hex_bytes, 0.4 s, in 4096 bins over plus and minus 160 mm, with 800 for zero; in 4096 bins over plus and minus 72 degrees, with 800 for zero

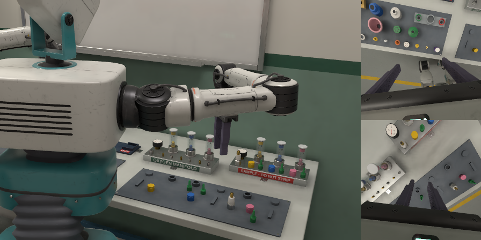R 151 537 1218, 0 100 1, 32 1 -95, 41. L -405 428 1228, 0 100 0, 100 0 -9, 128. Base. Camera 1435, 1 34 94, 100 -3 0

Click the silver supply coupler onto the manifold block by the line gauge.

76FB4189C80280064FAE5800800800800800800000800800800
